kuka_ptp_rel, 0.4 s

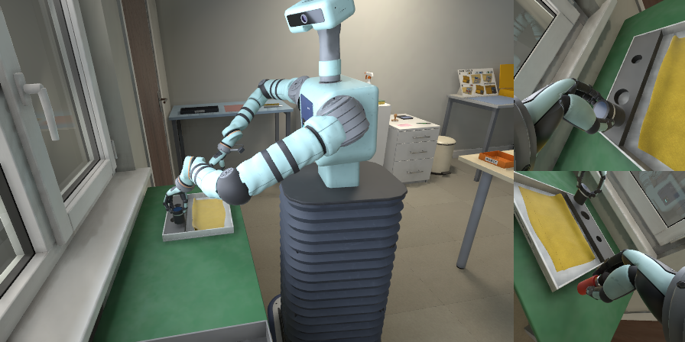R joints 51 82 -81 115 -147 29 -141, 424 -295 88, 0 0 -100, 88 48 0, 19, tips 13 24 104, 17 54 105, 3 55 105. L joints 64 24 -70 80 54 -69 73, 544 -13 90, -1 1 -100, -93 38 1, 33, tips 13 -18 104, 18 -64 105, 3 -64 105. Torso joints 286. Base. Camera 298 952 643, -4 -92 -40, -100 6 -3

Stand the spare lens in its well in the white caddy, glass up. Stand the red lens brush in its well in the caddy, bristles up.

R: PTP_REL {A1 1.67, A2 -1.05, A3 0.08, A4 -0.09, A5 0.65, A6 2.21, A7 -0.40}
R: GRIP(3.5)
L: PTP_REL {A1 3.08, A2 -8.57, A3 -0.03, A4 -13.53, A5 0.53, A6 5.08, A7 -5.99}
L: GRIP(18.2)
